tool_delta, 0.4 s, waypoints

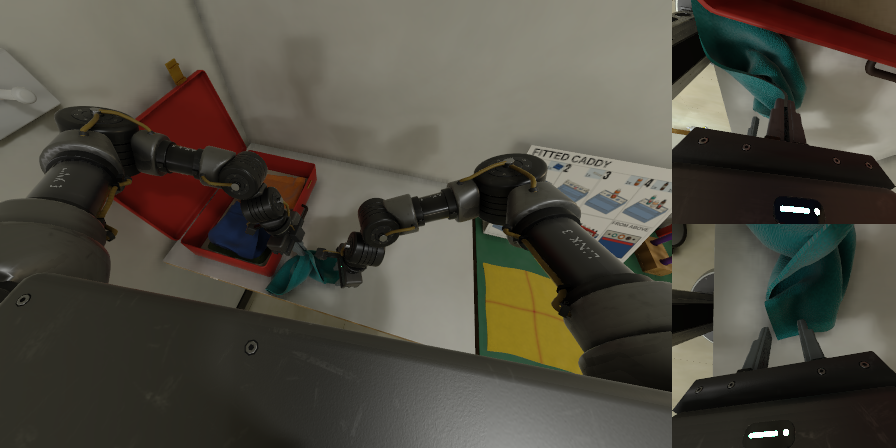R 7 666 231, -28 96 4, -12 -7 99, 37. L -102 610 288, 30 95 -9, 28 0 96, 3. Base. Head 10 58. Camera 1499, 0 85 53, 100 0 0

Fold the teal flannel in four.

R495498516502500494500 L500500500500500500498 B500500500
